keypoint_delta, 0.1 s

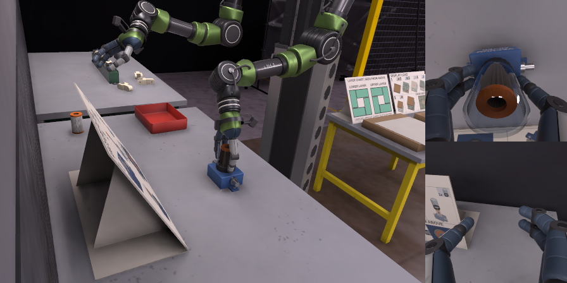R -312 249 1014, -60 59 -54, -66 0 75, 69, tips 0 -44 146, 12 43 147, -12 43 147. L 72 458 832, 0 100 1, 29 1 -96, 62, tips 0 40 146, 12 -39 147, -12 -39 147. Base. Camera 523, 3 43 90, 100 -7 0

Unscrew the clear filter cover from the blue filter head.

R500500500503500496497500503t500500500i500500500m500500500 L501500500449499495551500502t500500500i500500500m500500500 B500500500
